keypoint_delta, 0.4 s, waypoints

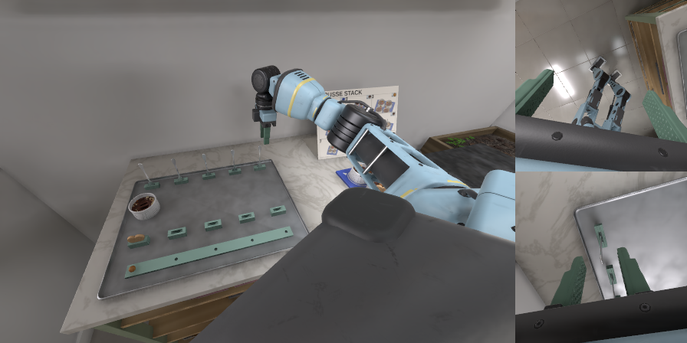R 27 373 609, 0 100 -1, 23 -1 -97, 40. L -395 202 -126, 0 100 -1, 36 1 93, 110. Base. Head -39 42. Camera 537, 0 67 74, 100 0 0

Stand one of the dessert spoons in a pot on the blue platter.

R483514499498501500500501500 L500500500
